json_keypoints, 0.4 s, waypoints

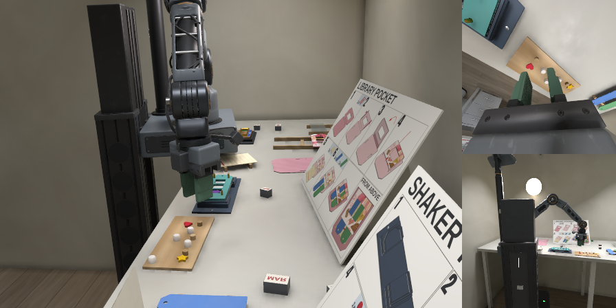R 74 -507 85, 1 0 -100, 66 -75 0, 30. Base. Camera 120 -1320 401, 3 96 -28, 100 -5 -5
{"arm": {"points": [73.3, -507.8, 205.1, 57.4, -488.6, 85.1, 90.4, -526.1, 85.2]}, "base": [0.0, 0.0, 0.000]}

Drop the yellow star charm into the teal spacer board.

{"arm": {"points": [42.3, -635.9, 156.3, 19.7, -628.1, 36.1, 66.9, -644.5, 36.5]}, "base": [0.2, 0.0, 0.000]}
